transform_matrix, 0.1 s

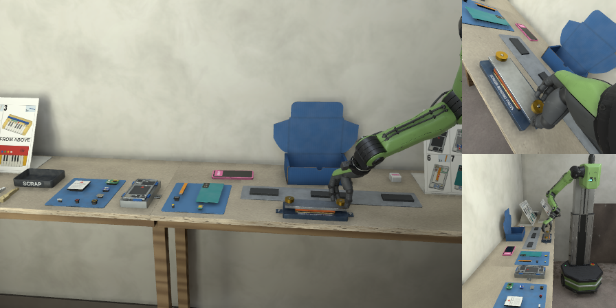R 269 -472 50, 0 2 -100, 28 -96 -2, 43, tips 12 17 124, 25 76 125, 4 76 125, -10 41 60. Base. Camera 679 830 675, -5 -94 -34, -100 5 0
matrix: 0.959 0.285 0.003 0.269 0.285 -0.958 0.019 -0.472 0.008 -0.017 -1.000 0.050; gripper: 0.043; thumb: 0.012 0.017 0.124; index: 0.025 0.076 0.125; middle: 0.004 0.076 0.125; ring: -0.010 0.041 0.060
base: 0.000 0.000 0.000

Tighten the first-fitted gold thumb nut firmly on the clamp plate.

matrix: 0.958 0.286 0.003 0.269 0.286 -0.958 0.017 -0.472 0.008 -0.016 -1.000 0.051; gripper: 0.044; thumb: 0.014 0.018 0.125; index: 0.024 0.077 0.125; middle: 0.006 0.077 0.125; ring: -0.010 0.040 0.065
